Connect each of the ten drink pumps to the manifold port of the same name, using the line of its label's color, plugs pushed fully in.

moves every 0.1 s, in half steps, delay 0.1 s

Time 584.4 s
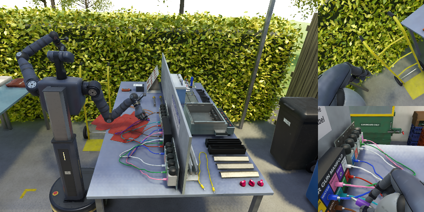C527 R482722621560580493488500401001t520534625i516555626m507545562r490543556l478542551e396739652 L276624740500600500507500400096t515512623i521394624m504394625r487393622l472396602e219616677

R514510417t500520492i503481491
R518518420500498500500t500522492i504479491e508506455
R522528423500494500500t499518494i503482493
R527536428500492500500t499521492i504479491l500499500
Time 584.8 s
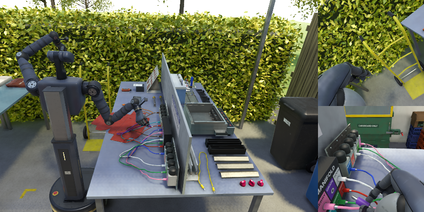C527 R486726603560580492487500401001t521534625i516556625m507545562r490544555l478543550e399740644 L276624740500600500507500400096t515512623i521394624m504394625r487393622l472396602e219616677

R532542434500488500500t499524490i505475488
R544546455499482504500t500528488i506472486
R557546475501480508500t500531486i506469483
R560534492499486506500t500533484i507466481
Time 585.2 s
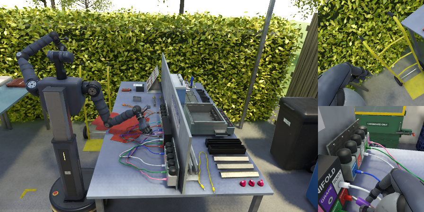C527 R495736591559581499498500400001t520535624i516556626m507545562r490544555l478542550e400740634 L276624740500600500507500400096t515512623i521394624m504394625r487393622l472396602e219616677

R551520501499494504500
R530508505
Rt499530486i506469483
Rt498522491i505476489
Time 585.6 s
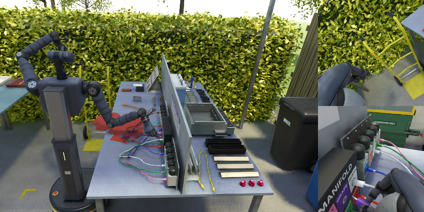C527 R504740590556583502503500400000t520535624i516556626m507545562r490544555l478542550e406738631 L277624740500600500507500400096t515512623i521394624m504394625r487393622l472396602e219616677

R498498500t496515495i503483493
hold
hold
hold
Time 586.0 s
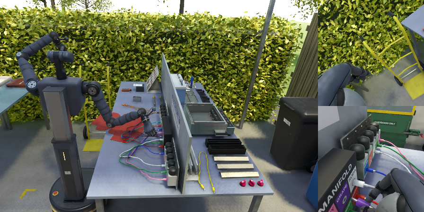C527 R504739590556583502503500400001t518534625i516556626m507545562r490544555l478542550e406738631 L276624740500600500507500400096t515512623i521394624m504394625r487393622l472396602e219616677

R500500500
hold
hold
hold
R504500499500492500500
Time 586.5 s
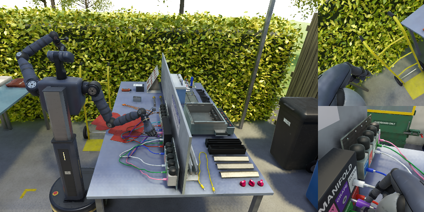C527 R504739590556583502503500400002t517534625i516556626m507545562r490544555l478542550e406738631 L276624740500600500507500400096t515512623i521394624m504394625r487393622l472396602e219616677

R508500499500488500500
R508500499500486500500
R508500499500486500500
hold
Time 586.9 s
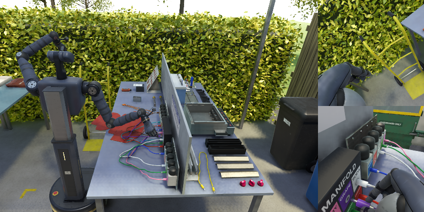C527 R505740591556583505509500400002t517534625i516556626m507545562r490544555l478542550e406738629 L276624740500600500507500400096t515512623i521394624m504394625r487393622l472396602e219616677

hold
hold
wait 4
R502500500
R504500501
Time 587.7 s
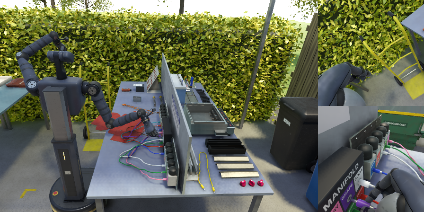C527 R506740591556583508513500401002t517534625i516556626m507545562r490544555l478542550e405738628 L276624740500600500507500400096t515512623i521394624m504394625r487393622l472396602e219616677

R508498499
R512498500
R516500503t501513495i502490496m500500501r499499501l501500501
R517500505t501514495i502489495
